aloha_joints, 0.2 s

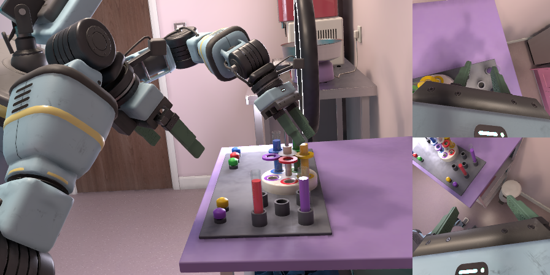R joints 98 44 -32 131 -91 99 27, 428 -153 277, 39 47 -79, 77 -64 0, 110. L joints 138 40 -107 98 -96 55 39, 631 164 187, 53 -23 -81, -39 -92 0, 45. Torso joints 403. Camera 641 -867 482, -21 94 -26, 98 19 -11
[2.416, 0.706, -1.872, 1.719, -1.674, 0.967, 0.687, 0.41, 1.715, 0.770, -0.565, 2.279, -1.591, 1.733, 0.479, 1.00, 0.403]

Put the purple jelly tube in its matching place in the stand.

[2.385, 0.616, -1.860, 1.701, -1.723, 0.959, 0.773, 0.41, 1.716, 0.769, -0.565, 2.279, -1.592, 1.733, 0.480, 1.00, 0.403]
